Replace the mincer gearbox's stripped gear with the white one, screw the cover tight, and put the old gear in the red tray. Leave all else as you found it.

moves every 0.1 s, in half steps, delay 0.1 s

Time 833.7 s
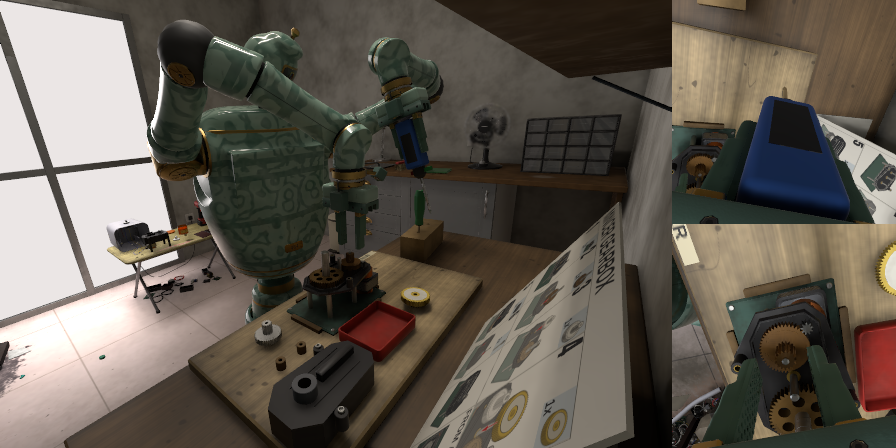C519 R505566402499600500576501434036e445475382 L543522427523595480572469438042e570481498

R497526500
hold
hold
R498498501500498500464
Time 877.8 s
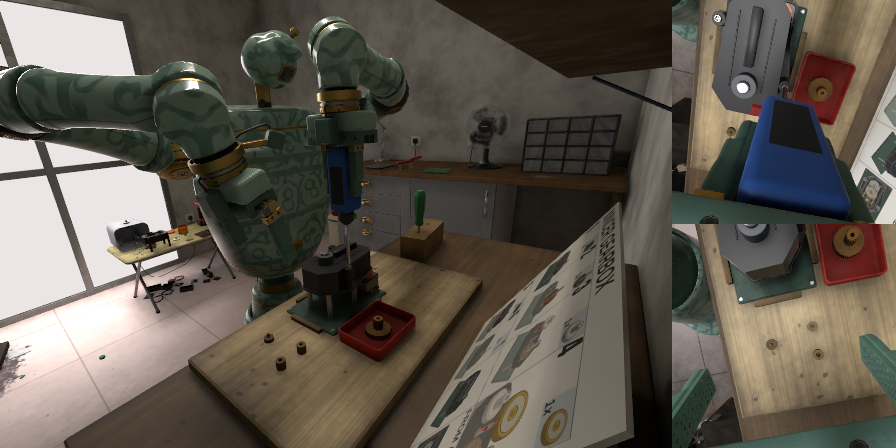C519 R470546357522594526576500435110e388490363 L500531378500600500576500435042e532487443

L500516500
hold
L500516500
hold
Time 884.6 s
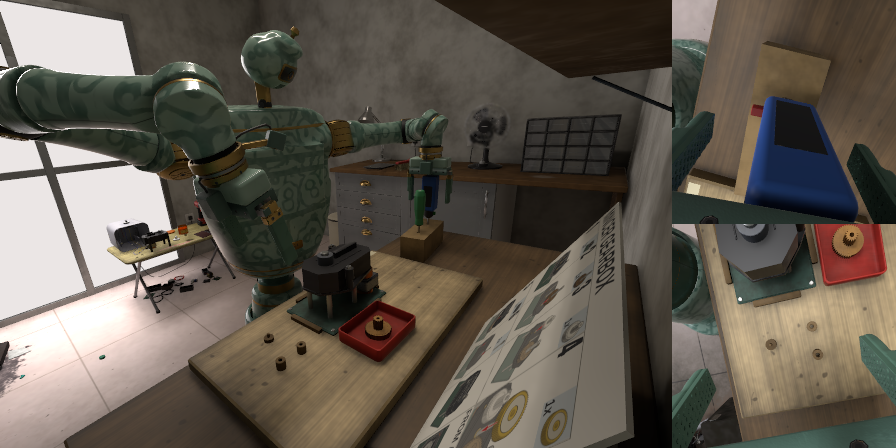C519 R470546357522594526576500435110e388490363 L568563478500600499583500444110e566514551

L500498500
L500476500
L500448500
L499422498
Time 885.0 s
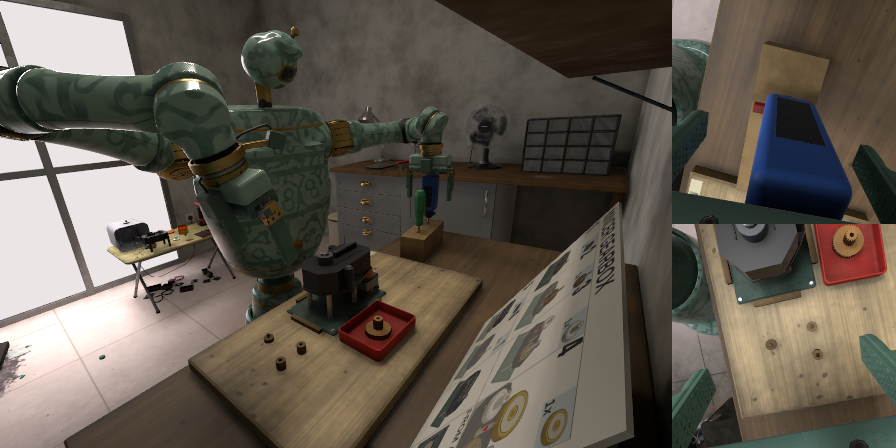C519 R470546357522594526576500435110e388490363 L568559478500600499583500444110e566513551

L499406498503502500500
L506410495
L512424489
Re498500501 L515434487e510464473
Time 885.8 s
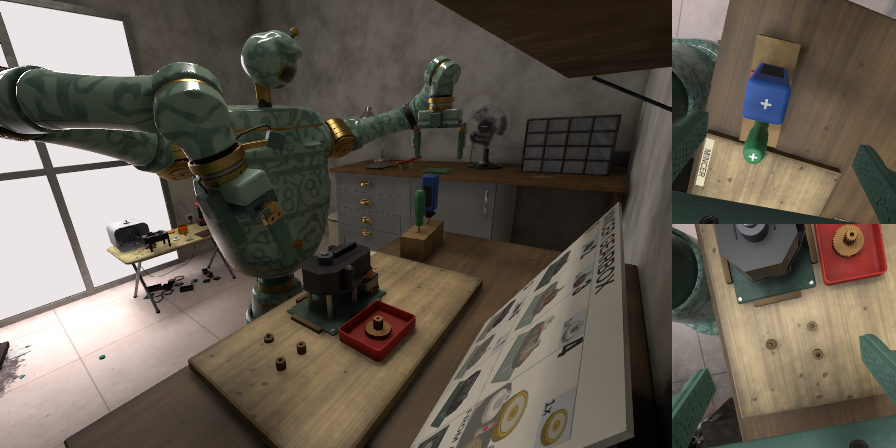C519 R470546357522594526576500435110e388490362 L572529474500600500582500443110e569500542

hold
hold
hold
hold
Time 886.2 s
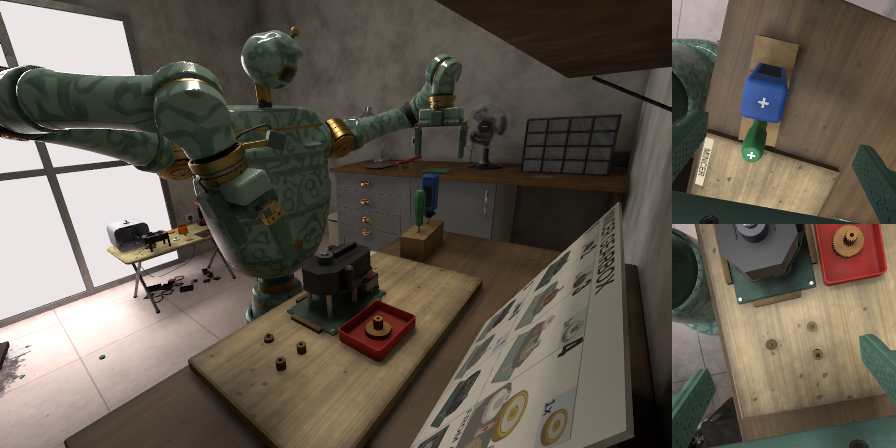C519 R470546357522594526576500435110e388490363 L572529474500600501582500443110e569499542

hold
hold
hold
hold
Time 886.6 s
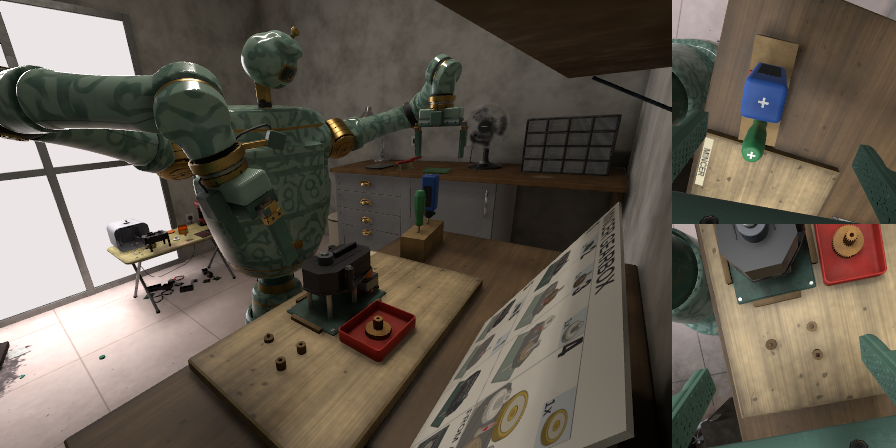C519 R470546357522594526576500435110e388490362 L572529474500600501582500443110e569499542

done
